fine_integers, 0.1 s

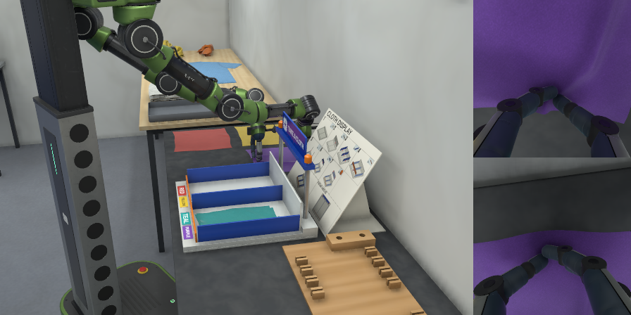R 722 -318 16, 4 -4 -100, -50 -87 1, 6, tips 0 -13 142, 12 -3 143, -12 22 145. L 555 -218 18, 1 1 -100, -50 -87 -1, 6, tips 0 9 146, 12 -2 147, -12 -25 146. Base. Camera -574 -1546 795, 56 72 -41, 79 -62 -2
72239,-31796,1576,30105,-8021,740,589,0,-1348,14211,1152,-344,14312,-1152,2247,14489,55542,-21757,1779,-30292,8058,-76,597,0,949,14626,1152,-189,14732,-1151,-2527,14617,0,0,0

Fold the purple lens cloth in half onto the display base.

72254,-31703,1314,30111,-8044,750,0,0,118,13493,1152,-1510,13661,-1151,547,14089,55546,-21545,1426,-30243,8027,-46,0,0,249,14526,1152,-35,14692,-1151,-2542,14612,5,12,5
